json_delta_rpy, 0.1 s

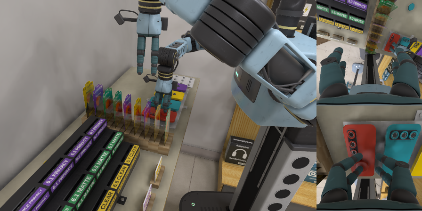R 358 -176 64, 0 0 -100, -28 -96 0, 27, tips 19 -22 131, 19 22 131, -19 22 131, -19 -23 133. L 428 20 336, 0 0 -100, 0 -100 0, 112, tips 19 66 131, 19 -66 131, -19 -66 131, -19 66 131. Base. Camera 417 627 568, -4 -85 -53, -100 1 7

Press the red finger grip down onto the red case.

{"right": {"ring": {"ring_x": 0.0, "ring_y": 1.0, "ring_z": -1.4}}}
